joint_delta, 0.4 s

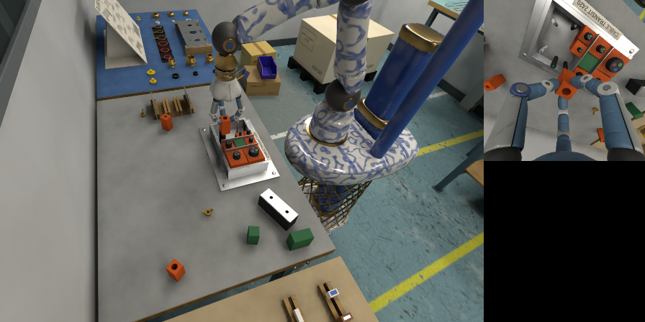R joints 6 11 -1 108 0 62 -97, 457 -46 159, 0 -1 -100, -1 100 -1, 25, tips 0 -17 145, 19 9 146, -21 9 146. Torso joints 527. Base. Camera 653 561 705, -26 -59 -77, -94 33 7

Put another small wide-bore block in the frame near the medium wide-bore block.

R497509503507503483504485t500500500i492498497m507498497 B500500500
